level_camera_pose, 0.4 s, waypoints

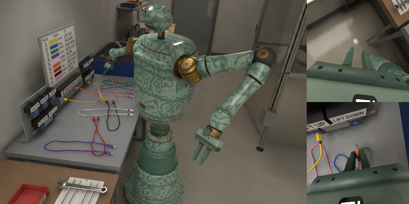R -385 745 1854, -44 90 4, 11 1 99, 16. L 225 673 751, -40 87 -30, -60 0 80, 25. Base. Camera 827, 2 47 88, 100 -5 0
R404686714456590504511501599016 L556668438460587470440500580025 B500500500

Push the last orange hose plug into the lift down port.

R392692715454589506512500599000
